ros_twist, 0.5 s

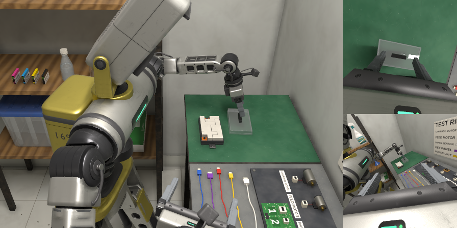R 319 -226 342, 4 98 -17, 99 -6 -12, 110. L 348 511 49, 33 6 -94, 18 -98 0, 73. Base. Camera 375 -684 880, -21 77 -60, 96 26 1

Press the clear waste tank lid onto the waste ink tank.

right_twist: {linear: {x: 0.000, y: 0.000, z: 0.000}, angular: {x: 0.00, y: 0.00, z: 0.00}}
right_gripper: {position: 0.110}
left_twist: {linear: {x: 0.002, y: 0.001, z: -0.018}, angular: {x: 0.00, y: -0.01, z: 0.03}}
left_gripper: {position: 0.073}
cmd_vel: {linear: {x: 0.000, y: 0.000}, angular: {z: 0.000}}
